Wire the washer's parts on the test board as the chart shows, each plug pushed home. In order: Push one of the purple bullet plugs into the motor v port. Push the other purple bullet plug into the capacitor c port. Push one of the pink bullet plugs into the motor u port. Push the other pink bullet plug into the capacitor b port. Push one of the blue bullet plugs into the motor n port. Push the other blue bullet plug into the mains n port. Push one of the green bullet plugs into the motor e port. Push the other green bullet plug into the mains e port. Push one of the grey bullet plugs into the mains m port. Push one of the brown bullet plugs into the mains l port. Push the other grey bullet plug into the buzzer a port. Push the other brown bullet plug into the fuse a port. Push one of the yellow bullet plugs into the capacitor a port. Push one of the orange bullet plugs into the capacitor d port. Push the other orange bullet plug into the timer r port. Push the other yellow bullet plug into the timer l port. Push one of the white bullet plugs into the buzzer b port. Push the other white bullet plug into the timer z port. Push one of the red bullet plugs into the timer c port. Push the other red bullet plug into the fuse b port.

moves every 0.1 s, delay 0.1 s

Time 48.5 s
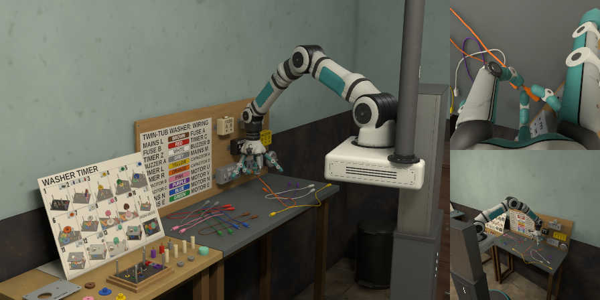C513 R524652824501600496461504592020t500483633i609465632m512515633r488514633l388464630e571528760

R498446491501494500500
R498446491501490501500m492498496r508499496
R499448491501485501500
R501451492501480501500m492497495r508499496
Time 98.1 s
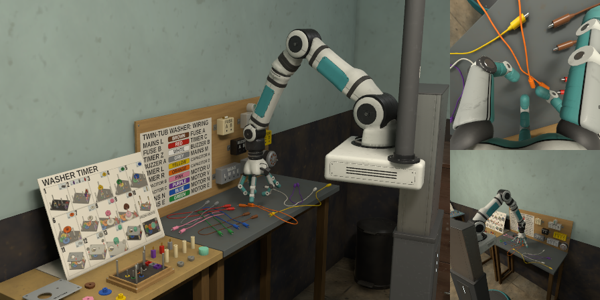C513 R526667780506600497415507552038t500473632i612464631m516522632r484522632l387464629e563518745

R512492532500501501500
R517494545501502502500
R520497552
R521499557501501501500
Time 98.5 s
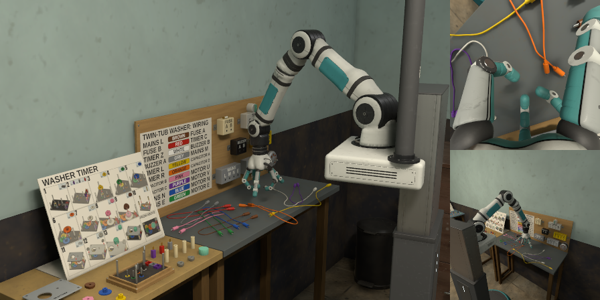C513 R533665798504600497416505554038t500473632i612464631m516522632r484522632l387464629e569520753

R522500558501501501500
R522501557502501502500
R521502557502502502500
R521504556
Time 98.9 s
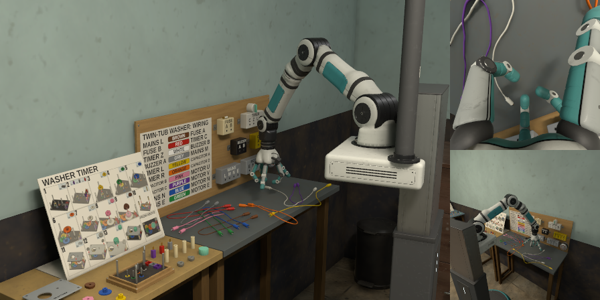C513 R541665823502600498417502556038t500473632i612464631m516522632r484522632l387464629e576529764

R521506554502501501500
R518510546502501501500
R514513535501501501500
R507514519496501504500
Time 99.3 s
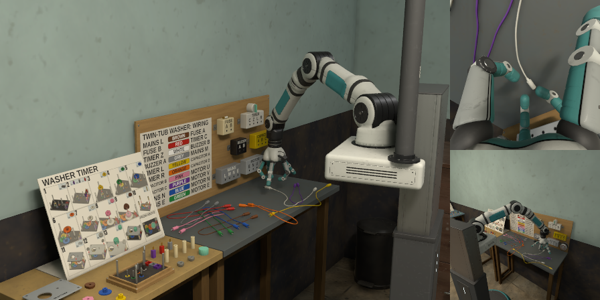C513 R548669842500600499418501557038t500473632i612464631m516522632r484522632l387464629e581539771

R502514506492501507500
R501511500492500506500
R501508499495500505500
R500505499498500503500
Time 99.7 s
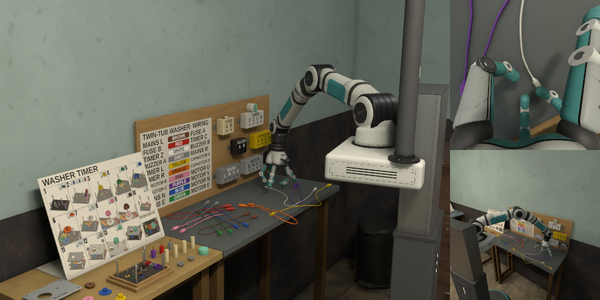C513 R549675846493599488418501557038t500473632i612464631m516522632r484522632l387464629e584551777

R500503499
R500501498500500500500
R502500498
R507499495
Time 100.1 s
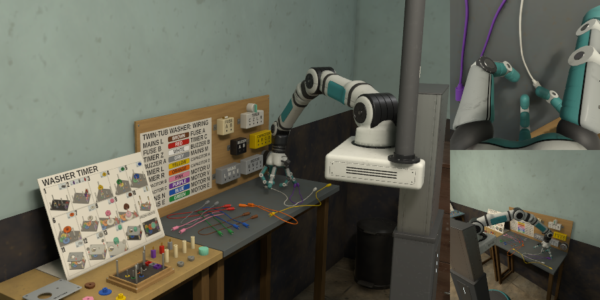C513 R549677845491599487418500557038t500473632i612464631m516522632r484522632l387464629e585553778

R512499491
R516498488
R519498487
R521498487
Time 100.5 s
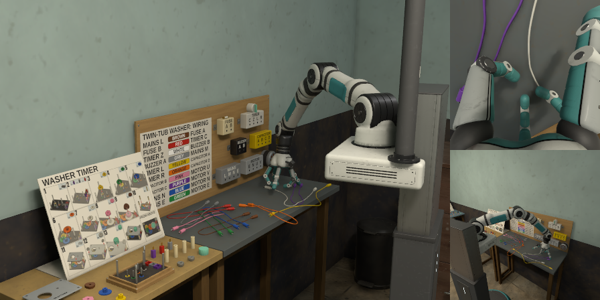C513 R555677842491599487418500557038t500473632i612464631m516522632r484522632l387464629e587549777

R519499488
R511499492
R504498496
R499493500
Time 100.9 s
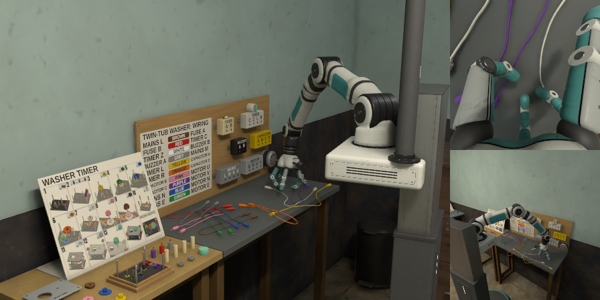C513 R561677838491599487418500557038t500473632i612464631m516522632r484522632l387464629e590544777

R497489501
R498485500503500497500
R499483499507500495500
R499486498509500494500
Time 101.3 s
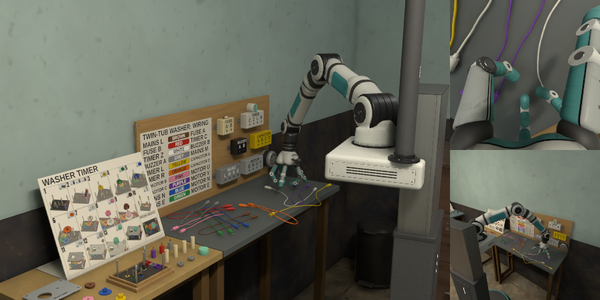C513 R560672839494599490418500557038t500473632i612464631m516522632r484522632l387464629e589541776

R500491498508500495500
R500495499505500497500
R500498499
hold
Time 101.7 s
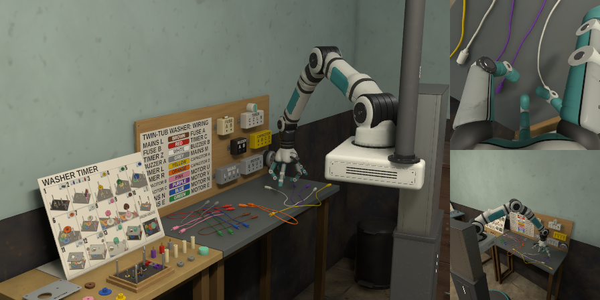C513 R560669839500600500418500557038t500473632i612464631m516522632r484522632l387464629e587534772

hold
hold
hold
R501499498
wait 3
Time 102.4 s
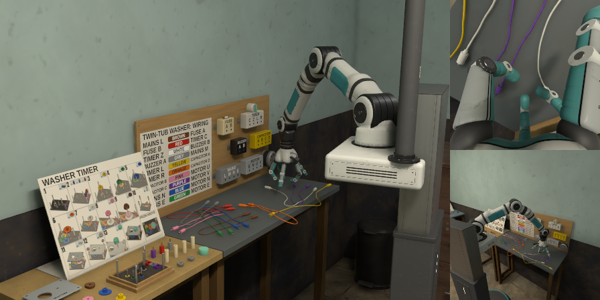C513 R560669839500600500418500557038t500473632i612464631m516522632r484522632l387464629e587534772

R506494500500509499500
R512490502499519499500
R517489503499527499500
R521492504499532499500
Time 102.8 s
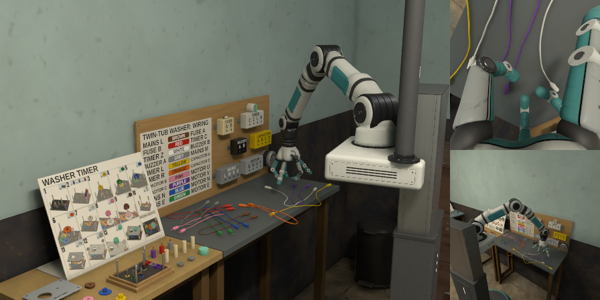C513 R563667840501600499430501572038t500473632i612464631m516522632r484522632l387464629e588533772

R522495504498534499500
R522496505498535499500
R522497505498535499500
R522498505498534499500
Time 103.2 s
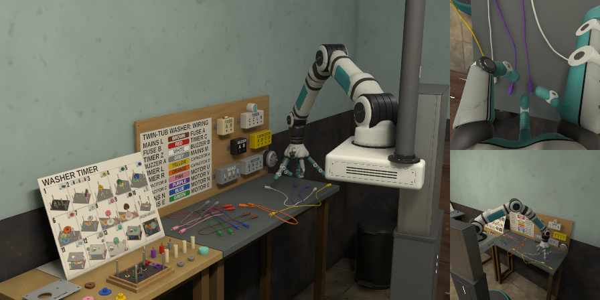C513 R574665842501600495482505598038t500473632i612464631m516522632r484522632l387464629e594532774

R521500504499533500500
R520502503499530500500
R516506503499524500500
R512508502499518500500
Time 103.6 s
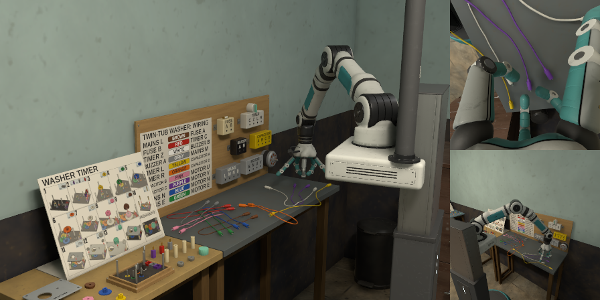C513 R581666844499600493522507597038t500473632i612464631m516522632r484522632l387464629e598533775

R506505501500510500500
R502501499
hold
hold
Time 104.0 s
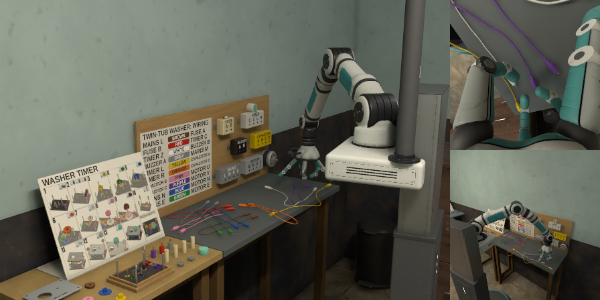C513 R584668845498600493535507593038t500473632i612464631m516522632r484522632l387464629e600535776

R500507501
R500517502500500501500
R500522502
R500520502
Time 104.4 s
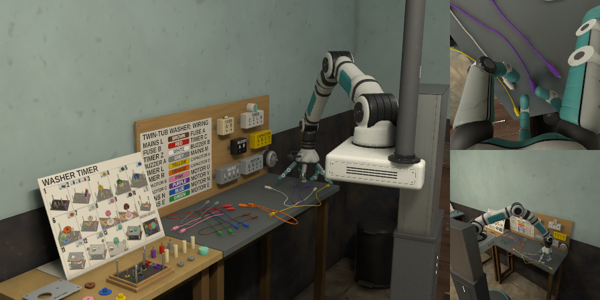C513 R583674846497600493535508593038t500473632i612464631m516522632r484522632l387464629e600541778

R500516500
R500510499
R500506499
R500503499
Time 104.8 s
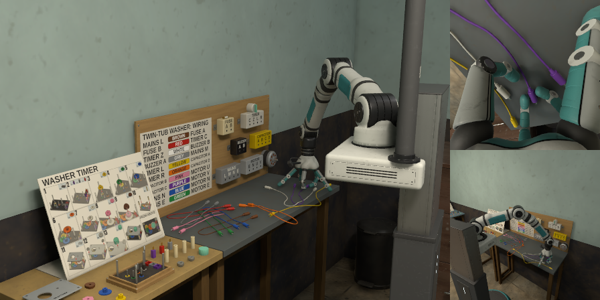C513 R583680846497600493535508594038t500473632i612464631m516522632r484522632l387464629e600545780

hold
Rm500501501r500501501
Rt500504501m498498501r502498501
Rt500507500m496495500r504495500
R501500498t500505500m496495500r506493500
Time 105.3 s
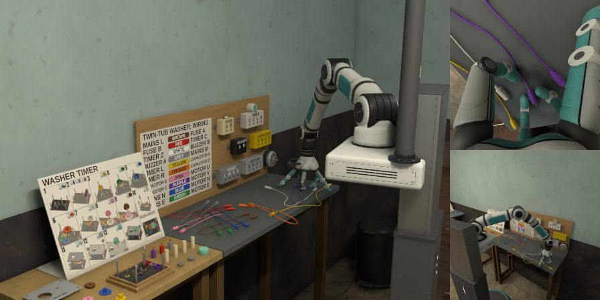C513 R583680846497600493535507594035t500475633i612464631m515521633r484521633l387464629e599545780

R501500498t500505500m497496500r503496500
Rt500504500m500501500r503497500
Rt500499500m499500500r501500500
Rt500500499i500500499m498499499r502499499l501500501
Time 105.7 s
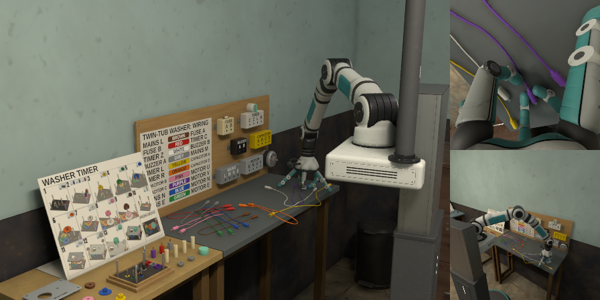C513 R583680846497600493535507594024t500481633i612464631m514517632r488516633l387464629e600545780

Rt500502497i497500502m496497498r503497498l504501504
Rt500504497i494501505m496496497r503497497l506502505
Ri495502504l507502506
Rt500502499i496502503m496497498r504497498l506502505
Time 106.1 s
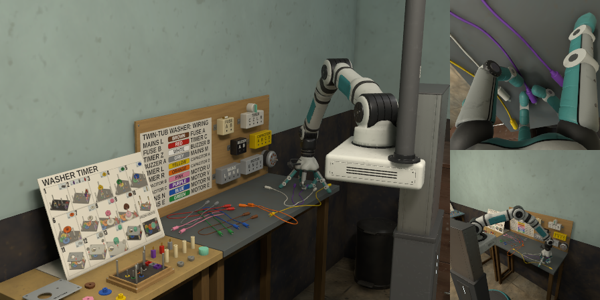C513 R583681846497600493535507594021t500483630i605466636m513514631r488514631l392465634e600545780

Ri496501503l506502505
Rt500502500i497501502l506502505
hold
Rr504498498
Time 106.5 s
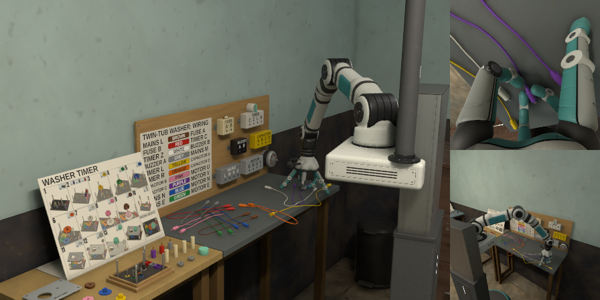C513 R583680846496600493535508594018t500485630i602467639m513513631r488513631l399467639e600545780

Rt500502499i498501501m495498498
R501499499
R501497499r505498498
R501493499
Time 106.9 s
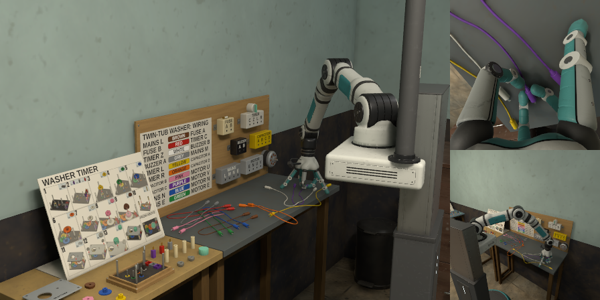C513 R583680846496600493534508594016t500486630i600467640m512512631r488512631l399467639e600545780

R500487498
R500482498
R500478499t500501500m496498499
R500478499m496499499
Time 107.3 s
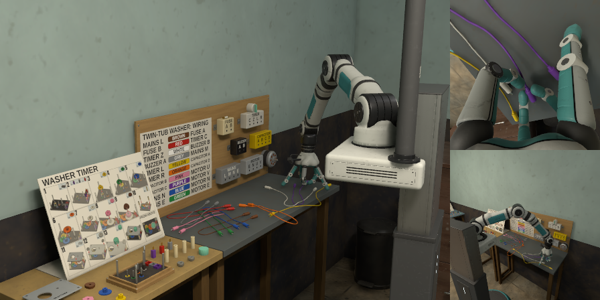C513 R583675846497600493535507594016t500486630i595469643m512512631r488512631l400468640e600541779

R500481499t500497503i515495489m497502501r502503501l490497492
R501488499t500496503i516495488m497502501r502503502
R501494499t500496503i513496490m496502501r503503502
Ri505498495m495501500l494498494
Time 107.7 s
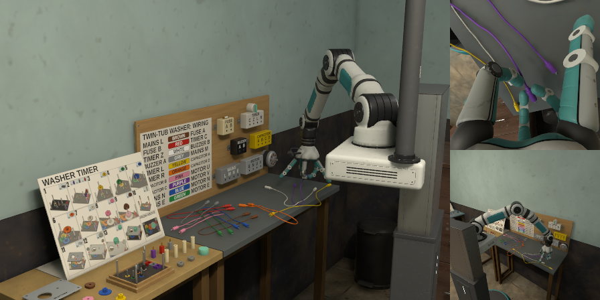C513 R583668846497600493535507594021t500482633i608465633m513514634r488514634l391465633e600536777

Rt500500501i504499496r504501499
Rt500501499i504499496l497499497
Rm495500498r505500497
Rt500501499r505499497
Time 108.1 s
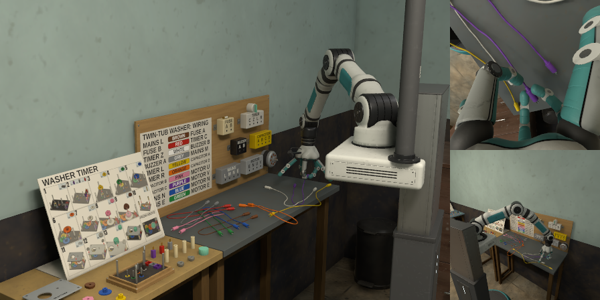C513 R583668846497600493535507594021t500482633i612464630m512514634r488516635l388464629e600536777

Rm494500498r506498497
Rm494500498r506498497
Rm494500497
R503492489500496500500r507497496
R506484476500490499500m494500497
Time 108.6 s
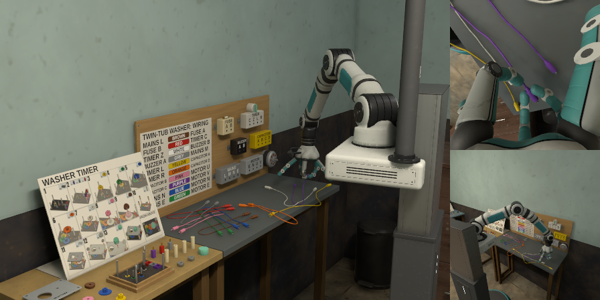C513 R583668846497600493535507594021t500483633i613464629m511514633r488516634l387463629e600536777

R505479463500484499500m493500498
R502478453499480500500m493500498r508497496
R497480446498479500500r508496495
R493483443497478500500
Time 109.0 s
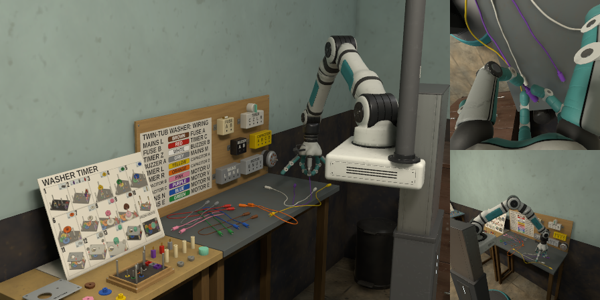C513 R585660832499600493513507599020t500483633i613464629m511514633r488515634l387463629e600522769

R489485442497478500500r508496495
R487487443497478500500m492500497r509496495
R485489442497478499500
R483490442496479499500r509496494
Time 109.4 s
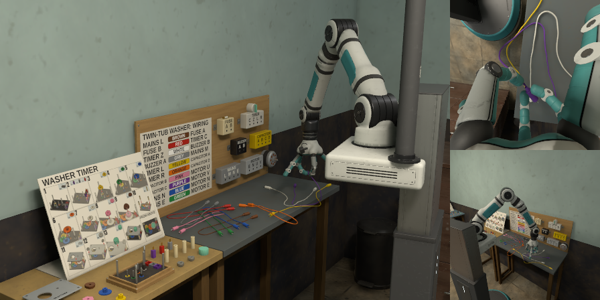C513 R580653804503599489476511596019t500483633i613464629m511514633r488514633l387463629e596506754

R481491442496480499500
R480492442496480499500m491500497
R478492442497481499500r510496494
R476493443497482498500
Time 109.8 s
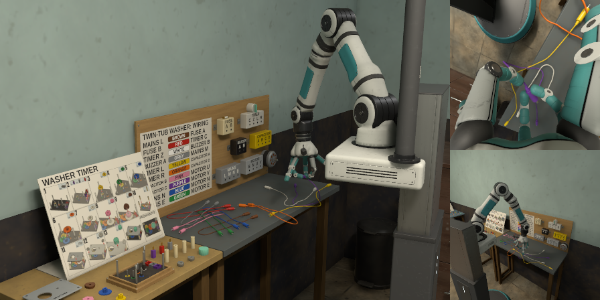C513 R573650782508599487451515586019t500483633i613464629m511514633r489514633l387463629e591500745

R474493442497483498500
R473493442497484499500
R473493442497485499500m490501497r511497494
R472493443498486499500
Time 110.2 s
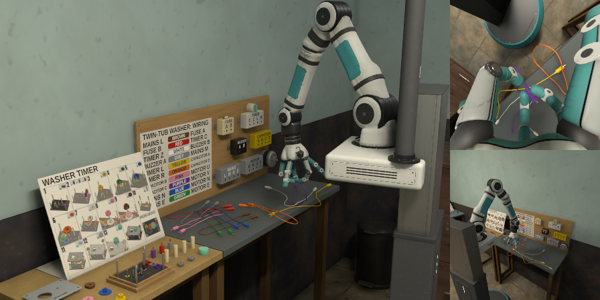C513 R562647756515598487431520569019t500483633i613464629m511514633r489514633l387463629e584495731

R471491443498487499500
R470490442498488500500
R470487443499489501500
R470484444499490502500m489501496r512497494
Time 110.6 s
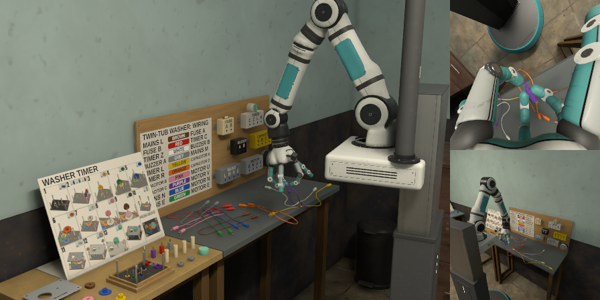C513 R550644731519598489418522553019t500483633i613464629m511514633r489514633l387463629e579492716

R470479449500491503500
R472476454500493503500
R477475464500495504500
R483476474500497504500r512497493
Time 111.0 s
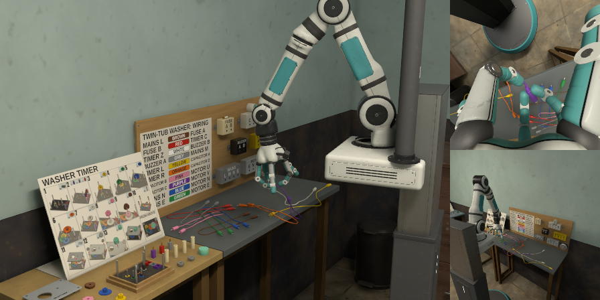C513 R537636709518598493411519541019t500483633i613464629m511514633r489514633l387463629e581489703

R490483486500499503500
R496493495m488501496r513497493
hold
hold
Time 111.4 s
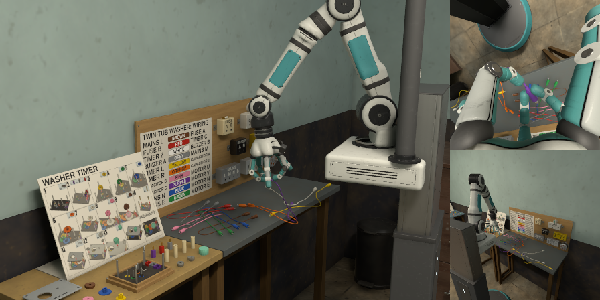C513 R532629701514599495409515539019t500483633i613464629m511514633r489514633l387463629e586487699

hold
Rm487500495
R501499502r514497493
R502499503
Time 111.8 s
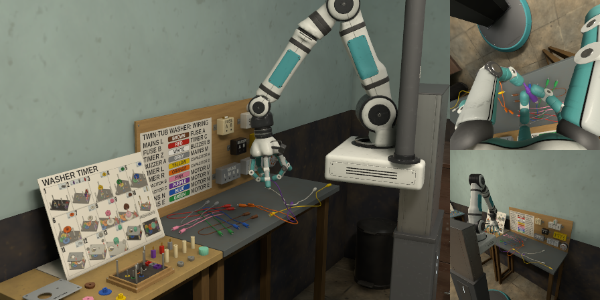C513 R532629701514599494409515539019t500483633i613464629m511514633r489514633l387463629e586487699

hold
hold
hold
R500488510501499502500m486500495
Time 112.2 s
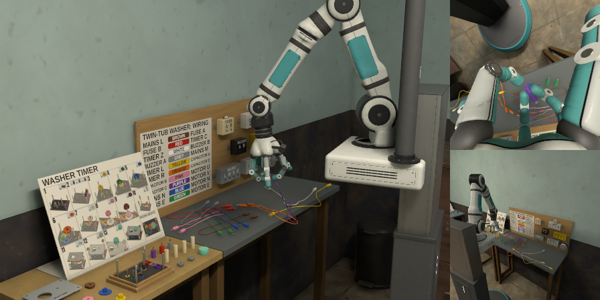C513 R532629702514599494409515539019t500483633i613464629m511514633r489514633l387463629e586487699

R499476520501499504500
R500466529502500506500r515497493
R501461536503500507500m486500494
R502459540504501507500r515497492
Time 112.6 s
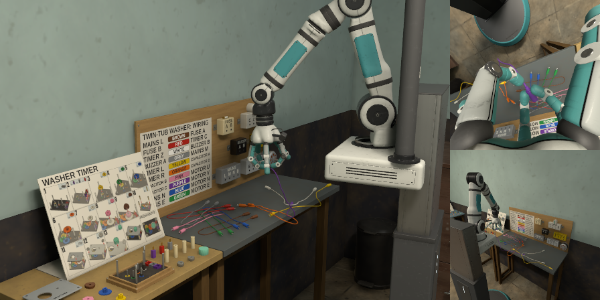C513 R531618711507600497408508538019t500483633i613464629m511514633r489514633l387463629e595484700

R502460542504501507500
R503461544504501507500
R504461546504501507500m485500493
R506462546504501507500
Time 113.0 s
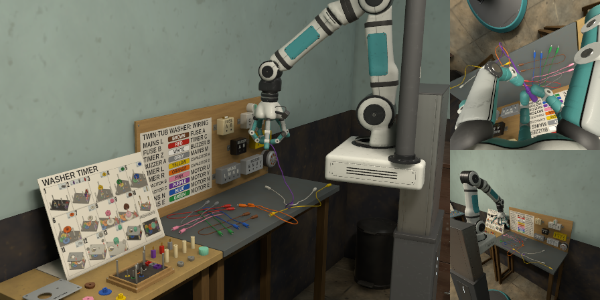C513 R532601730496600501408496540019t500483633i613464629m511514633r489514633l387463629e611481698

R508464546504501507500
R510465547504501507500r515498491
R512466548504502506500
R514467548504502506500r516498491
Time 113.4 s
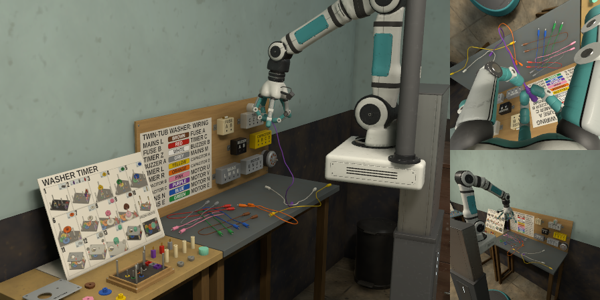C513 R535583753484598507410483541019t500483633i613464629m511514633r489514633l387463629e621481693

R516468548504501506500m484500493
R519469547503501506500
R522471547503502506500
R525473546503502505500
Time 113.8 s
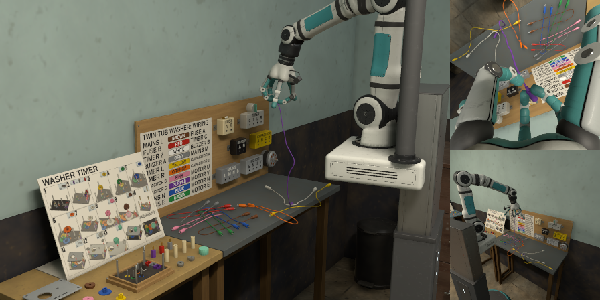C513 R543570773475596511413472542019t500483633i613464629m511514633r489514633l387463629e621481691

R527473545503501504500
R527473542503501504500m484500492
R526474538503501503500
R521476528m483500492r517498491
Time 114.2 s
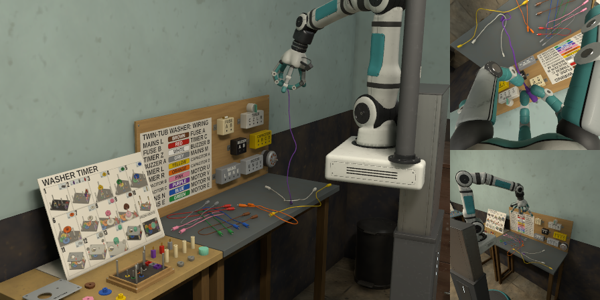C513 R553560790469594515416466542019t500483633i613464629m511514633r489514633l387463629e619481692

R514477517501500501500
R505479505
R496481494
R485484482
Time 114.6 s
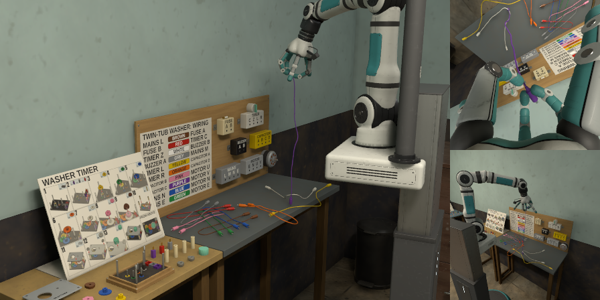C513 R556549795468593516416464541019t500483633i613464629m511514633r489514633l387463629e618481693

R477486474
R472489468m482500492
R471492467
R475494471r518498491
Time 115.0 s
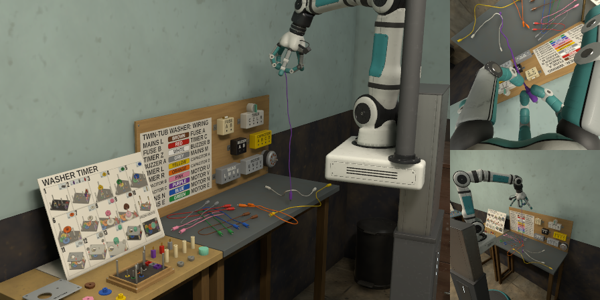C513 R547545784468593516416464541019t500483633i613464629m511514633r489514633l387463629e621482689

R481496478
R490498489
hold
R501500501
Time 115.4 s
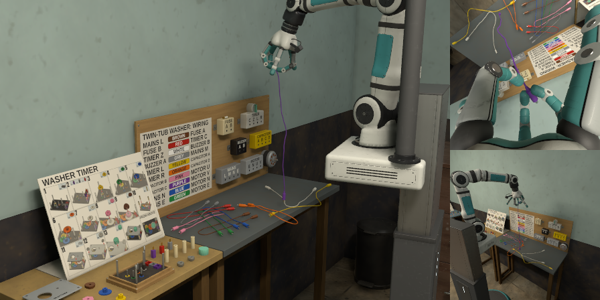C513 R540543776468593516416464541019t500483633i613464629m511514633r489514633l387463629e624482687

Rm481500491
hold
R501499500
hold
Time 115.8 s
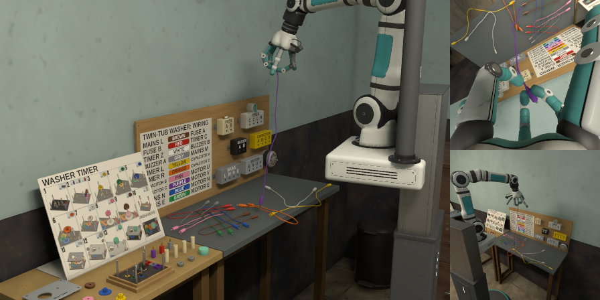C513 R540543776468593516416464541019t500483633i613464629m511514633r489514633l387463629e624482687

Rm481499491r519498490
hold
hold
hold
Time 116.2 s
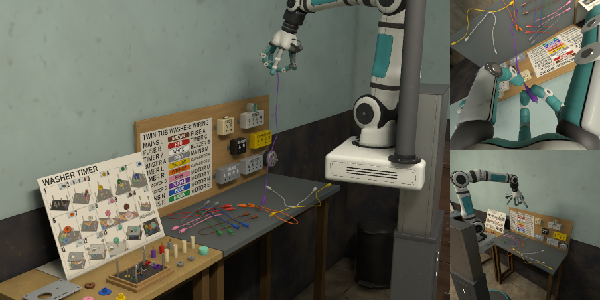C513 R540543776468593516416464541019t500483633i613464629m511514633r489514633l387463629e624482687

hold
hold
Rm480499490
hold
